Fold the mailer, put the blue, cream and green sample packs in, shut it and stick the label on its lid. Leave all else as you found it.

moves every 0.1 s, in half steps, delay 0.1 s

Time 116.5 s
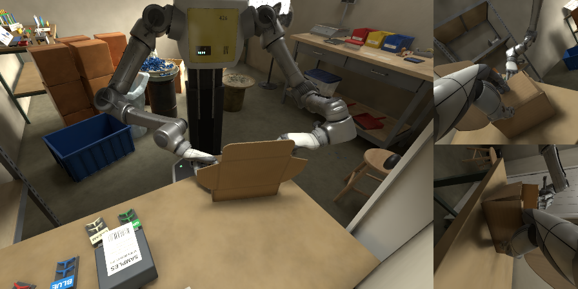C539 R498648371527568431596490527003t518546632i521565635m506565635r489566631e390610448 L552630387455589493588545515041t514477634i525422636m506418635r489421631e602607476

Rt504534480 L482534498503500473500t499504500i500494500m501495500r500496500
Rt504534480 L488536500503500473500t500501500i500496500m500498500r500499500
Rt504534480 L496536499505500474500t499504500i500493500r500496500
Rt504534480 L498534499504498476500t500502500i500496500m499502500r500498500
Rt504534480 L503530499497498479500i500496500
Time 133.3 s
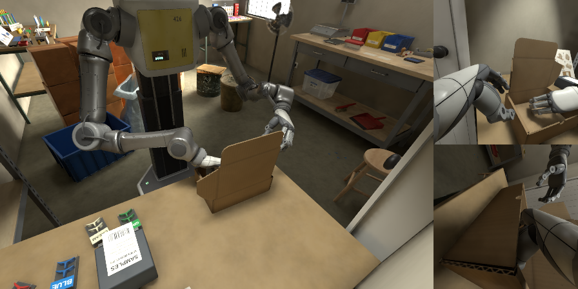C539 R512651371533578447589493545067t512509634i525593635m506592635r489593631e389620402 L549622400446569452457527586048t513482634i525417635m506417635r488416631e543626525

R489410521497498505500i504502500 L486492507499512468500t499508500i500492500m500491500r500491500
R484392528i496496500 L482488510500514464500t499506500
R474404526505502503500i494495500 L480490508498514463500
R463432516517508504500i494496500 L481492507498512463500
R458458501527514503500t501504500i497497500m500496500r500496500 L482492505500512464500
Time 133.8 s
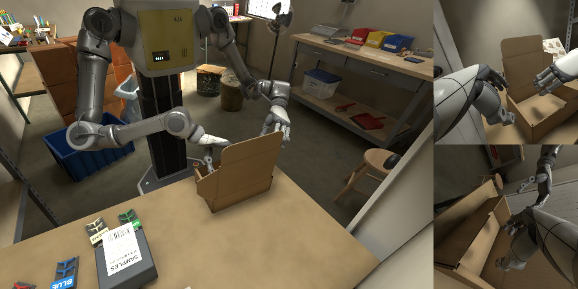C539 R507629377530580449590494544067t512509634i527593635m506592635r489593631e388615395 L546621402465583456478539589065t512490634i525409635m506408635r488407631e547623527

R458474487531516504500t501505500i499495500m500495500r500495500 L482492505500514464500
R459482478533518505500t501505500i500494500m500495500r500495500 L481494507499514466500
R460484476534518506500t501504500i500495500m500495500r500495500 L481496507500514467500
R462486475533518505500t501504500i500495500m500495500r500495500 L481494507500514464500
R461486472533518505500t501504500i500496500e485488490 L483494508500514464500
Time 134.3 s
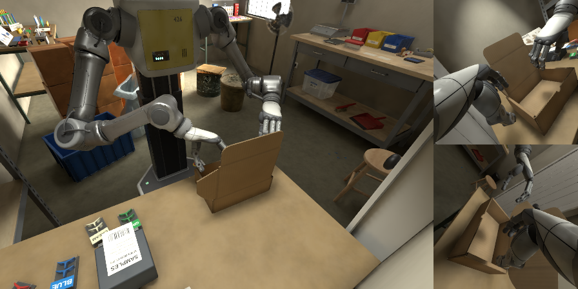C539 R496624373521593471596487526055t513515634i525586635m506586635r489586631e381610392 L543619403490590458503543590066t512490634i525409635m506408635r488407631e551620527

R460486474533518505500t500510499i500494500m500497499 L481494507499514466500
R462486475533518505500t500499500i500499500m500499500 L481496504499516466500
R462488475533518505500t500503500i500498500m500499500 L480498501500518467500
R462488475533520505500t499497500i500501500m500501500 L478502497499518468500
R462488475533520505500t500499500i500501500 L477504492498522470500
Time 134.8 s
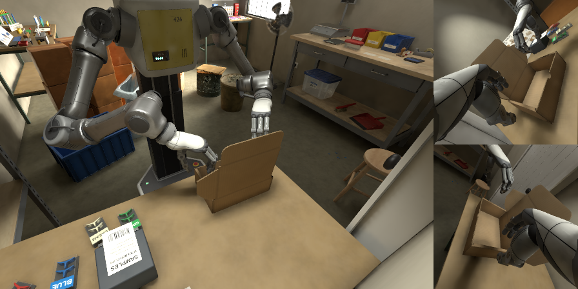C539 R485621367515599499599485504046t514520634i525582635m506582635r489584631e376607390 L539619404513589456530538587066t512490634i525409635m506408635r488407631e555618526

R462488475533518505500 L476506489500524471500
R460488474533518505500 L474510485500526474500
R462488475533518505500 L473512480501530477500
R463490473531518504500 L472512477503532478500
R467492474531520501500 L472512474503532481500
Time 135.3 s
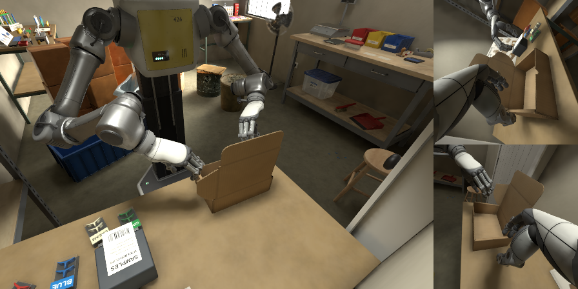C539 R475618361513595527598491483048t513519634i525583635m506583635r489584631e370603388 L532621399525584451560527576066t512490634i525409635m506408635r488407631e563611519

R474494474530522498500 L473514472503532481500
R480496472528524497500 L473516472503532481500
R488498471525526495500 L474522471502532482500e519472453
R497502472524528492500 L475530465502532482500
R503504473521528490500 L484548459501528484500
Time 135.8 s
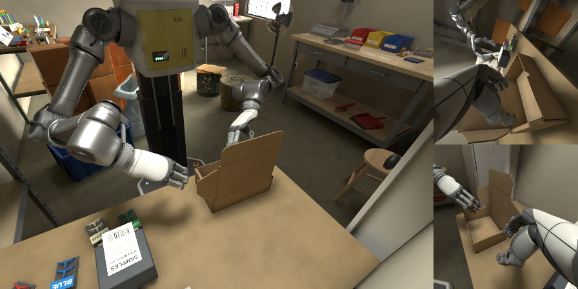C539 R470617353526584548591495459048t513519634i525583635m506583635r489584631e368605390 L525627390525580445583511554066t512490634i525409635m506408635r488407631e569603507

R508504474519530489500 L501572455501518491500
R512506474518530488500 L511584457501510496500
R515506474516530487500e519532526 L517584463
R516506475516532487500 L514574475
R518508476516532487500 L507558493
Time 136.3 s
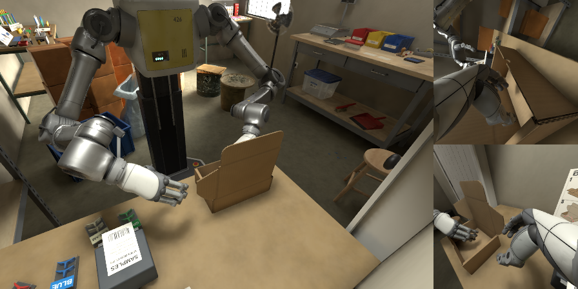C539 R474618345549570552575495435048t513519634i525583635m506583635r489584631e371612396 L526647378524579443590504543066t512490634i525409635m506408635r488407631e565604498

R517508478514532485500 L501536503
R515506477514532485500 L501522506i501499500
R519510474516532487500
R522510474516532487500 Li503499501
R516508479512524489500
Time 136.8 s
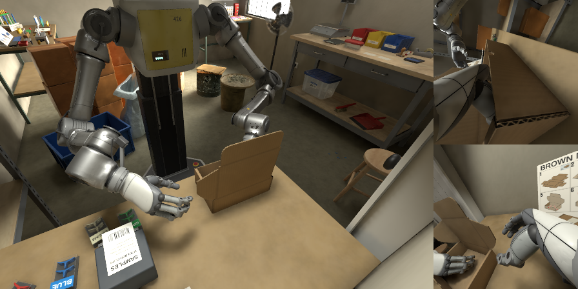C539 R479619338572554543552499415048t513519634i525583635m506583635r489584631e377620404 L526652378522578441590507543066t512490634i522409635m506408635r488407631e565605499

R508504491506512494500 Li503498501
Li504498501
hold
Li505498501
R510498511
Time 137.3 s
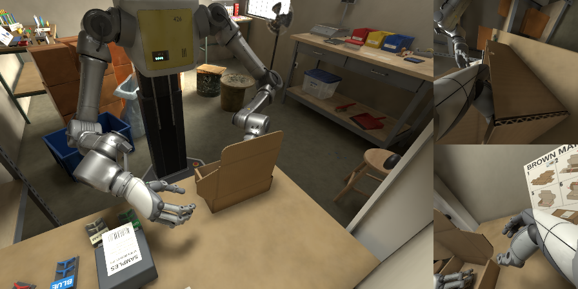C539 R481620336577550539545500411048t513519634i525583635m506583635r489584631e379622406 L526652378522578441590507543066t512490634i522409635m506408635r488407631e565605499

R526498529
R537500541 Li506497501
R541498546
R525500550497498501500 Li507497500
R493500551 Li507497500
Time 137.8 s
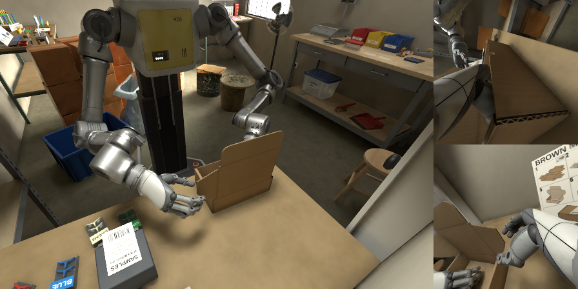C539 R489620345577550539545500411048t513519634i525583635m506583635r489584631e383626412 L526652378522578441590507543066t512490634i523409636m506408635r488407631e565605499

R475502556492500502500 Li508497500
R476504558485500505500
R493506562480500506500m500499500
R515504560480500506500i500498500 Li507497501
R538500551478500507500i500496500 Li507496501
